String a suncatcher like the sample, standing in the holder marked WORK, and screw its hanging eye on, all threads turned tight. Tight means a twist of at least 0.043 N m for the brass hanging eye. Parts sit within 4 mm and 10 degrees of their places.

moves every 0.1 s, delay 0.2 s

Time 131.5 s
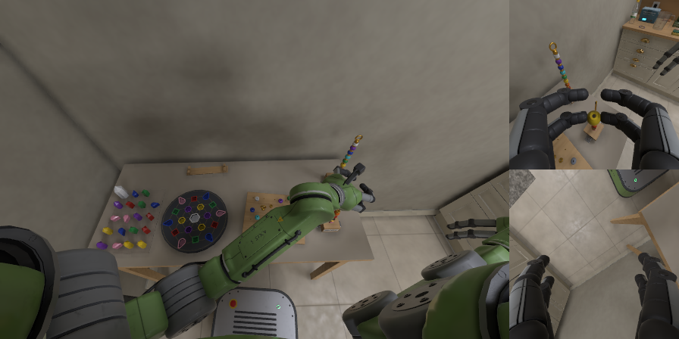C555 R660650289500600500418500557126t518426647i518574647m482574647r482426647e590603260 L571625324570553547556500417015t518516631i518485630m482484630r482516630e464619257

L500503500m500504499
hold
hold
hold
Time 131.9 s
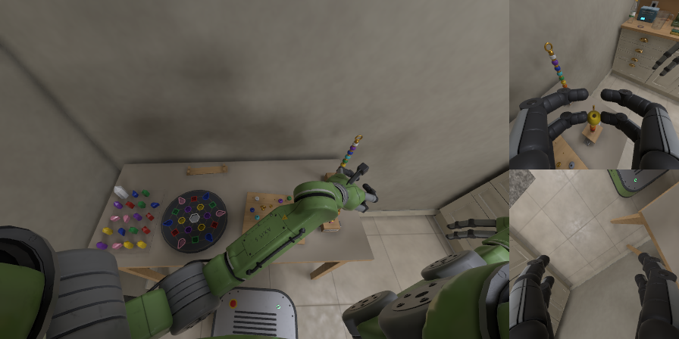C555 R660650289500600500418500557126t518426647i518574647m482574647r482426647e590603259 L573627325571553547555500416015t518516631i518485630m482484631r482516631e465619258

L505500503
L510500507501501499500m500504498r500495498
L511499507
L508500506
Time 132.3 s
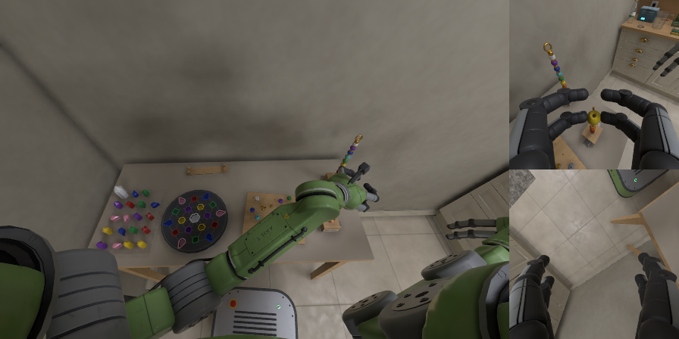C555 R660650289500600500418500557126t518426647i518574647m482574647r482426647e590603260 L574627326571553546555500416015t518516631i518485630m482484631r482516631e467619259

L505502503
L502503501500500500500
L500504499
L498507499
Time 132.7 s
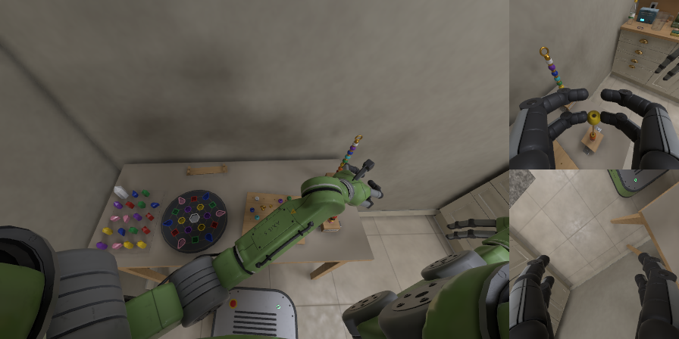C555 R660650289500600500418500557126t518426647i518574647m482574647r482426647e590603259 L578628328571553546554500416015t518516631i518485630m482484631r482516631e470619261

L498510499
L499512499m500505498
L499517499
L499524499
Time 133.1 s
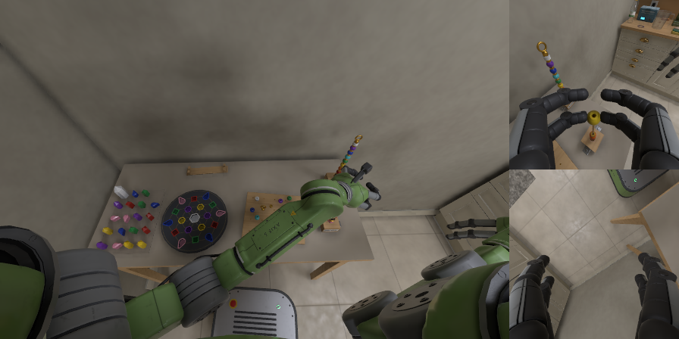C555 R660650289500600500418500557126t518426647i518574647m482574647r482426647e590603259 L578632328571553546554500416015t518516631i518485630m482484631r482516631e470620261

L499532499
L499537499
L499542499r500495497
L499544499m500505497
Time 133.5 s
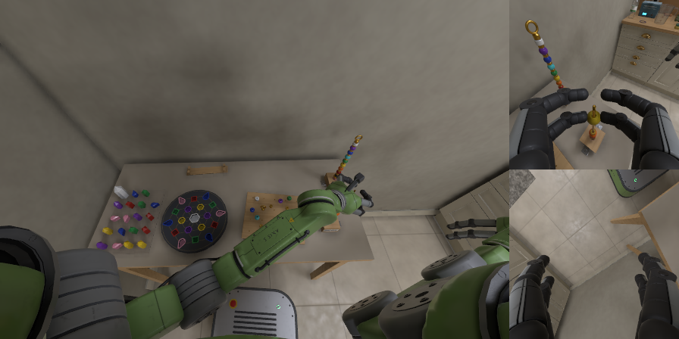C555 R660650289500600500418500557126t518426647i518574647m482574647r482426647e590603259 L578644328571553546554500416015t518516631i518485630m482484631r482516631e468623260

L499538499
L499530499
L499521499r500495498
L498514499
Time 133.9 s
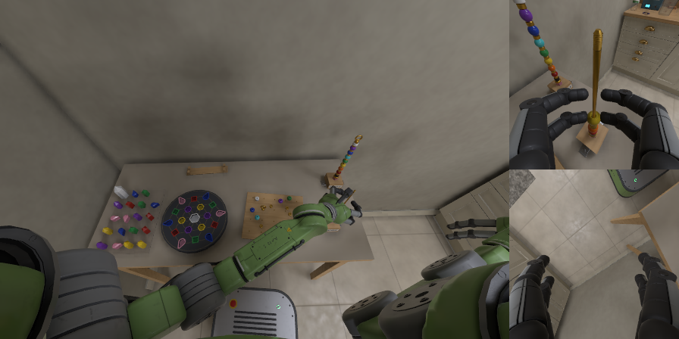C555 R660650289500600500418500557126t518426647i518574647m482574647r482426647e590603259 L578663328571553546554500416015t518516631i518485630m482484630r482516630e467628259

Lm500505498
L499500499
hold
hold
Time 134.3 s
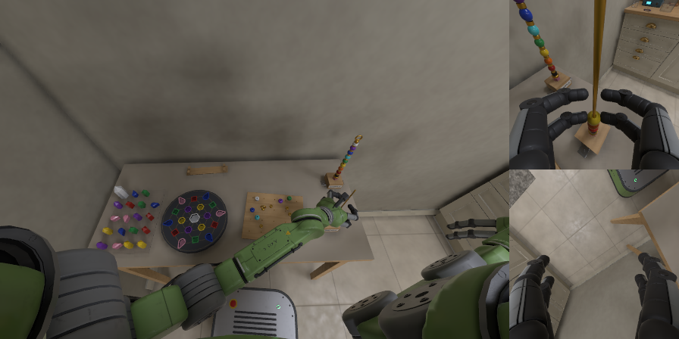C555 R660650289500600500418500557126t518426647i518574647m482574647r482426647e590603259 L578666328571553546554500416015t518516631i518485630m482484630r482516630e467629259

Lt500503500i500497500m500502498r500498498
Lt500505500i500495501m500499499r500500499
Lt500504500m500498499r500501499
Li500497500m500498499r500502499
Lm500498499r500502499
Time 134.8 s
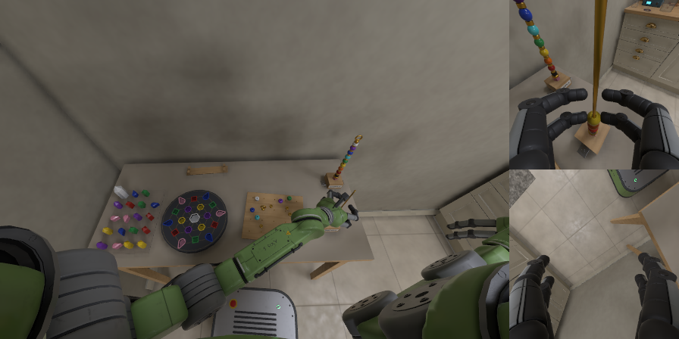C555 R660650289500600500418500557126t518426647i518574647m482574647r482426647e590603259 L578667328571553546554500416021t518519631i518482631m482483630r482517630e467629259

Lm500498500r500502500
L497499499m500498501r500502501
L490498494
L482496489t500498500i500502500m500501501r500499501
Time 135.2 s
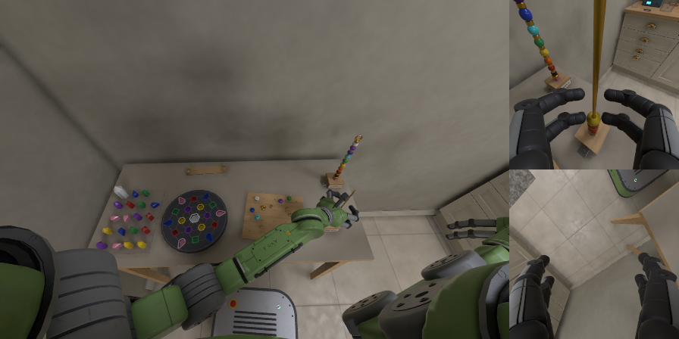C555 R660650289500600500418500557126t518426647i518574647m482574647r482426647e590603259 L578667328571553546554500416024t518520631i518480631m482481629r482519629e467629259

L472497487500502500500t500497499i500503499m500502500r500498500
L464499490500505500500t500498500i500502500m500501501r500499501
L458506502500509500500t500498499i500502499m500502499r500498499
L455511514500512500500t500500501i500500501m500500501r500500501
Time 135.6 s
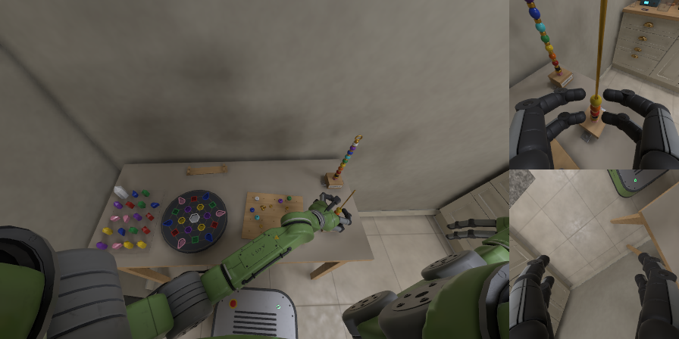C555 R660650289500600500418500557126t518426647i518574647m482574647r482426647e590603259 L569666324572553545552500415021t518518630i518482630m482481630r482518630e460630255

L455514521500514500500
L456515522500516500500
L456514522500516500500
L455514522500516500500
